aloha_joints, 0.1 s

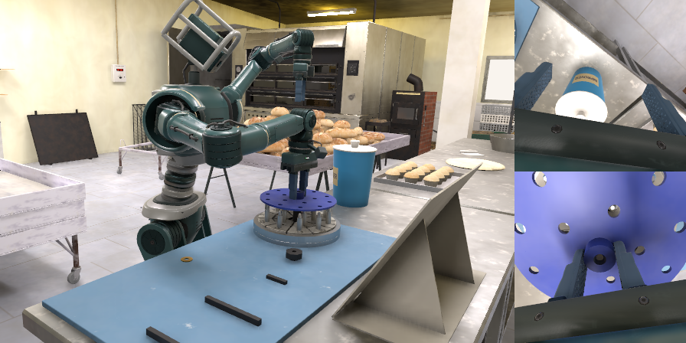R joints 82 49 -77 114 -91 98 95, 411 -190 124, -1 1 -100, -50 -86 0, 34. L joints 155 45 -121 104 135 -100 51, 356 217 375, 0 0 -100, 0 100 0, 110. Torso joints 478. Base. Camera 540 -1359 436, -20 96 -21, 98 21 3
[2.700, 0.783, -2.105, 1.813, 2.363, -1.738, 0.885, 1.00, 1.433, 0.859, -1.343, 1.996, -1.592, 1.716, 1.652, 0.31, 0.478, 0.000, 0.000, 0.000]

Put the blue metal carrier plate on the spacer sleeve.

[2.700, 0.784, -2.105, 1.814, 2.363, -1.738, 0.885, 1.00, 1.425, 0.860, -1.346, 1.997, -1.602, 1.709, 1.651, 0.01, 0.478, 0.000, 0.000, 0.000]
